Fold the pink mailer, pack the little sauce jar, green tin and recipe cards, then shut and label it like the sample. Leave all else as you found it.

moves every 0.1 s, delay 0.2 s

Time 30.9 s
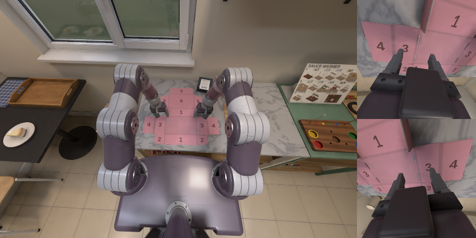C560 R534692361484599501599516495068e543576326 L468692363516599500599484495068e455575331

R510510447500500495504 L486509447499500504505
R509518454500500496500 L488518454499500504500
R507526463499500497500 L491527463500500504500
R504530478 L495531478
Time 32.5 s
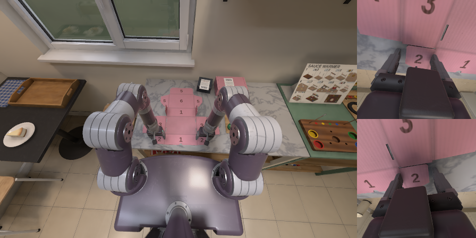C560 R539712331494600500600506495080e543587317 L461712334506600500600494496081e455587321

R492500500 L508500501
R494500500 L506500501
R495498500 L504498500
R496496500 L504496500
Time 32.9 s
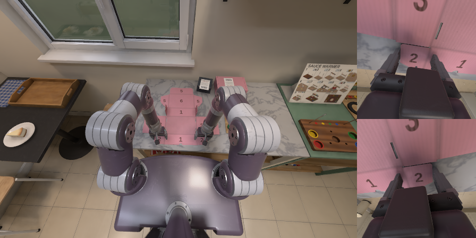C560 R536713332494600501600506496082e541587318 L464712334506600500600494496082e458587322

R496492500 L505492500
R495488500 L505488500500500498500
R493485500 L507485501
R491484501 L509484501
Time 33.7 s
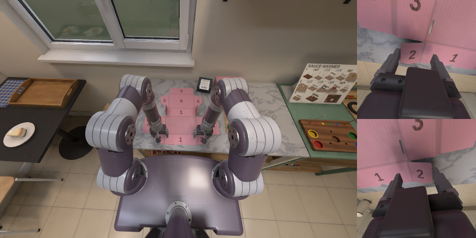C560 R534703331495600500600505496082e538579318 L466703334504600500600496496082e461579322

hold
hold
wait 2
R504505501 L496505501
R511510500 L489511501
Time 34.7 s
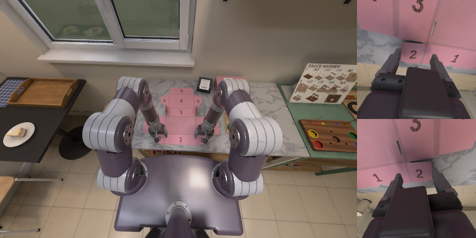C560 R536706331494600500600506496080e541581317 L464706334507600500600493496080e458581321

R495505500500500502500 L505506499500500498500
R492498500500500505500 L508498499500500495500
R492490500501500510500e510495487 L508490499500500490500e489496490
R493482499501500514489e509496493 L507482499500500486489e482491486
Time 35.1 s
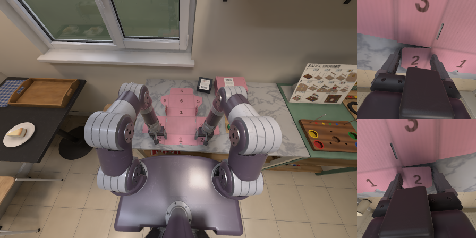C560 R536712331492600500600508496080e541587316 L464712334508600499600492496080e457587321

R491477499500500516500 L509477499500500484500e481490483
R487476500500500517475 L513476499499500483474
R486482501501500511500 L515481500500500489500
R483488500500500504485 L517487500500500496485
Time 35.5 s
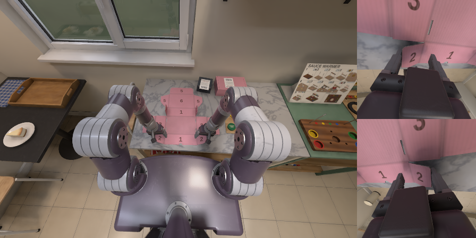C560 R534705332475597501597525496070e547582312 L466705334525597499597475496070e451583315

R479494499500500499500 L521494499500500501500
R475500500500500497500 L525500499500500503500
R472507500 L528507498500500502500
R471514500 L529513499
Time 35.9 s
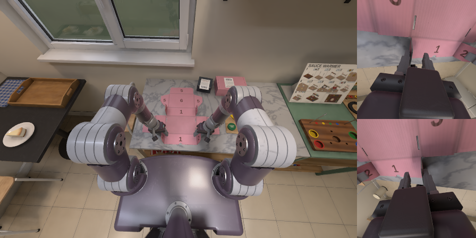C560 R526699332467595501594533497036e545579309 L474699334533594498594467496035e453579312

R476519500500500500500 L523519499
R484520499 L516520498
R492512499 L507512498
R500501499 L500501499
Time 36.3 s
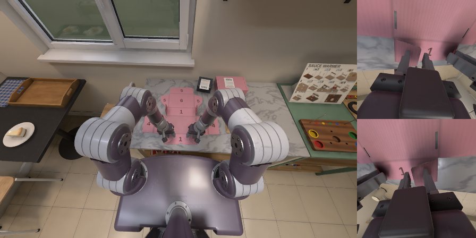C560 R514705332470595501595530496036e535584311 L486705333531595498595469496035e462584313

R507487499e507492490 L493488500
R514477499500500500507 L486477500500500501508
R522469501500500497500 L478469502500500504500
R529465505500500494510 L471466506500500506514
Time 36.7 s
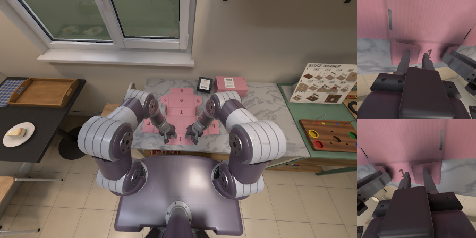C560 R514706332469595501595531496036e535586309 L486706333531595498595469496034e462586312

R535468511500500493500 L465469513500500507500
R540476516499500492509 L462476519500500508509
R544488517499500492500 L457488520500500507500
R548499516499500493509 L453498518500500507509
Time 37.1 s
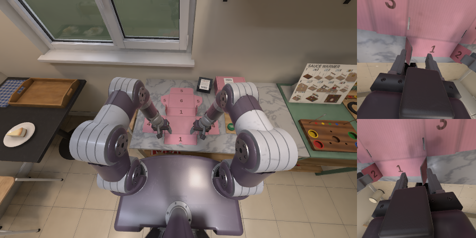C560 R526693335476597502597524496053e541573309 L474693337524597499597476496053e456572314

R548504517500500494500 L453505518500500506500
R547507519500500494507 L455508521500500506506
R543512524500500494500 L459512526500500506500
R537518528500500495500 L465518530500500506503
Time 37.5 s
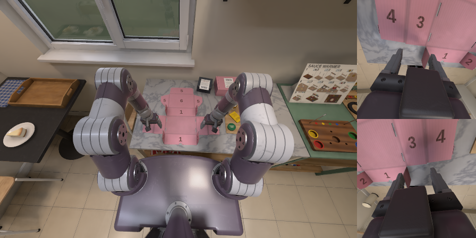C560 R546691342485599501599515496071e551570314 L455690346515599499599484496071e447569320

R527527524500500496500 L474527526
R518534517500500496500 L482534518501500503500
R510532508 L490533508
R504526501501500499503 L497527502
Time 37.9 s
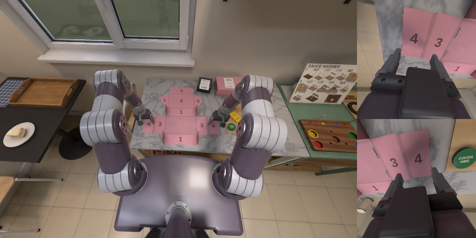C560 R561699353491600500600509496078e559580321 L440698357509600499600491496080e439579327

R501519498 L500519499
R500513499 L500513498
R500507499 L500506499
L500502499
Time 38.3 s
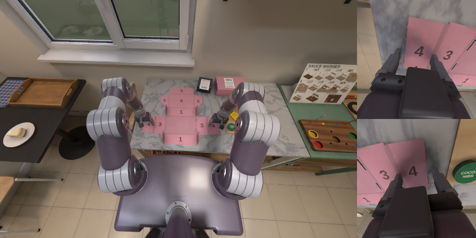C560 R564711355493600500600507496081e561591324 L438711360507600499600493496080e438590331

hold
hold
hold
hold
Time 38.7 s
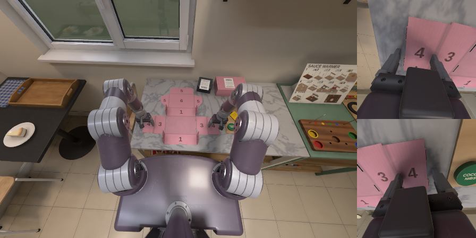C560 R564712356494600501600506496080e560593325 L438712360507600500600493496080e438592332

R495501500500501501500 L504501501
R491500500 L508500503500501499500
R490500500 L510500503
R491500500 L509501501
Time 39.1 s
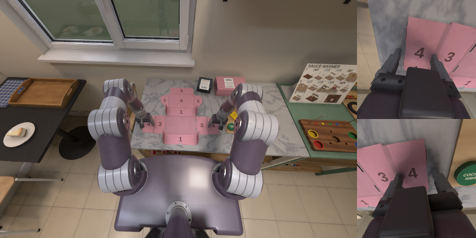C560 R564712356494600501600506496082e560593326 L438712361506600500600494496080e438592332

R492500500 L507501499
R494500500 L506500499
R494498499 L506498499
R494494498 L506494498
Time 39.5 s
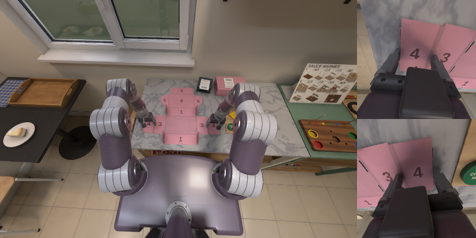C560 R561712356494600501600506495083e558592326 L441712361506600500600494496082e441592332

R493490498 L506490497
R492487498500501502506 L507487497499500498506
R490484498 L510484498
R488483498499500503500 L512483498
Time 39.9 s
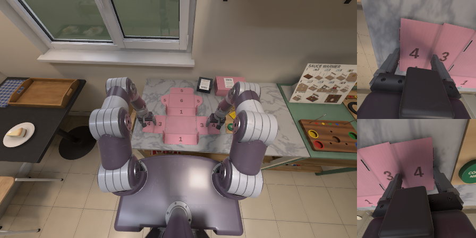C560 R560710356495600501600505496084e557590325 L442710361505600500600495495084e441589331

R485484499 L514484498
R484486499 L516486498
R483489499 L517489498
R484493499 L516493498
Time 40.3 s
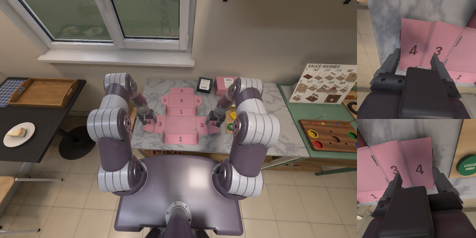C560 R558702357496600501600504495084e555584324 L444702362504600500600496495083e444583331

R488498499 L512498498
hold
hold
hold
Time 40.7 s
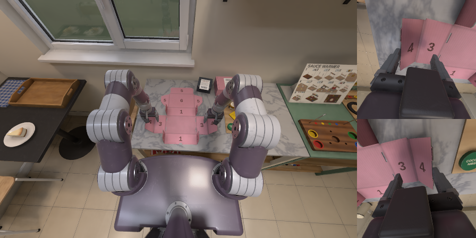C560 R553697357496600501600504495083e551579324 L449697362504600500600496495082e447579330

hold
R509509498 L491509498
R521515498 L479514499
R523522498 L477522499
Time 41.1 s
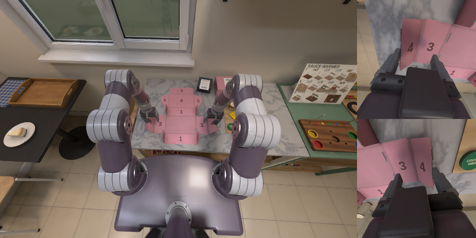C560 R553697357496600501600504495082e551579323 L449697362504600500600496495082e447579330

R519526497 L481526499
R509525497 L490525498
R501521498 L499520498
R495511499501500501500 L505511499501500498500
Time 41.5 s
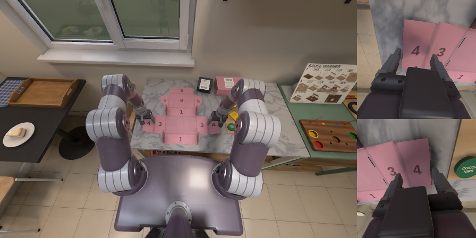C560 R562706355493600500600507495080e559587324 L440706361507600499600493495080e440587330

R492500500501500504500 L508501499500500496500
R493489499501500510500 L506489498500500491500
R495480499501500514500 L505480499500500486500
R492473500501500517500 L508473500500500483500
